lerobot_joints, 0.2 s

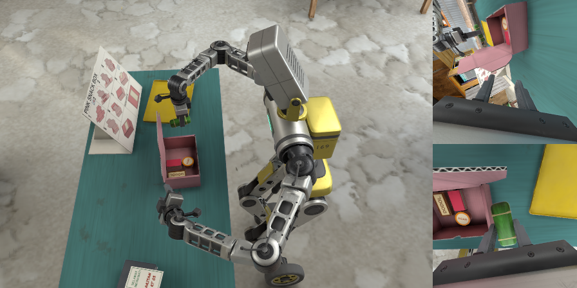R joints 80 53 -76 106 85 -97 44, 434 -232 130, 1 0 -100, 15 -99 0, 36. L joints 74 61 -83 93 -36 45 -15, 507 154 173, 23 -88 -41, 41 47 -78, 44. Torso joints 382. Base. Camera 386 942 1422, -5 -62 -78, -100 10 -1
{"right_j1.pos": 79.7, "right_j2.pos": 52.7, "right_j3.pos": -76.3, "right_j4.pos": 106.4, "right_j5.pos": 85.2, "right_j6.pos": -96.9, "right_j7.pos": 44.0, "right_grip.pos": 32, "left_j1.pos": 73.9, "left_j2.pos": 61.1, "left_j3.pos": -82.6, "left_j4.pos": 93.2, "left_j5.pos": -36.1, "left_j6.pos": 45.1, "left_j7.pos": -15.0, "left_grip.pos": 40, "t1.pos": 381.7, "forward.pos": 0.0, "left.pos": 0.0, "turn_left.pos": 0.0}

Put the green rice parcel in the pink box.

{"right_j1.pos": 82.0, "right_j2.pos": 42.8, "right_j3.pos": -79.2, "right_j4.pos": 102.3, "right_j5.pos": 85.6, "right_j6.pos": -96.3, "right_j7.pos": 55.1, "right_grip.pos": 31, "left_j1.pos": 72.8, "left_j2.pos": 59.1, "left_j3.pos": -83.6, "left_j4.pos": 89.5, "left_j5.pos": -26.4, "left_j6.pos": 44.7, "left_j7.pos": -0.5, "left_grip.pos": 40, "t1.pos": 375.4, "forward.pos": 0.0, "left.pos": 0.0, "turn_left.pos": 0.0}
